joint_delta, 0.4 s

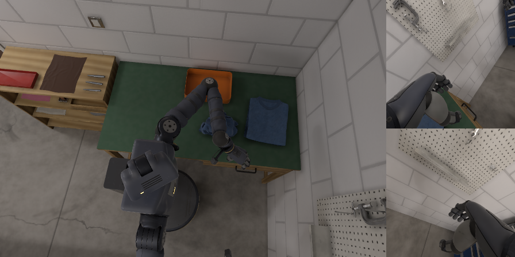R joints 5 68 -1 131 43 -81 51, 461 -365 1133, 8 -2 -100, 97 -22 9, 60, tips 15 9 124, 21 84 125, 4 84 125, -13 84 122, -27 87 110. L joints 73 61 -70 142 54 -76 59, 421 145 1172, 8 -4 -100, -92 39 -9, 60, tips 15 -9 124, 21 -85 125, 4 -84 125, -13 -85 121, -28 -87 110. Torso joints 851. Base. Camera 223 -147 2361, -3 36 -93, 99 10 0

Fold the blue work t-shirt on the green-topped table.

R503500499502500497502501t500501500i500501500m500500500r500500500l500500500 L500503501501501501499501t500500500i500500500m500500500r500500500l500500500 B497500520
